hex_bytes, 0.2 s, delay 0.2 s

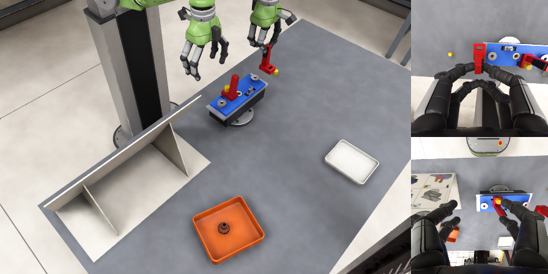R 3 586 697, 4 100 -3, 70 -1 71, 79, tips 19 -48 146, 18 47 146, -18 48 147, -18 -48 147. L 180 612 821, 4 100 3, -69 5 -72, 9, tips 18 11 145, 18 -14 146, -18 -4 145, -18 4 145. Base. Camera 828, 0 80 60, 100 -1 0

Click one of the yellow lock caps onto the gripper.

8135B97EE7FD82A7FE6038008008008008008008008008008008008007F38C77FB800800800FFF800800800800800800800800800800800800800800800
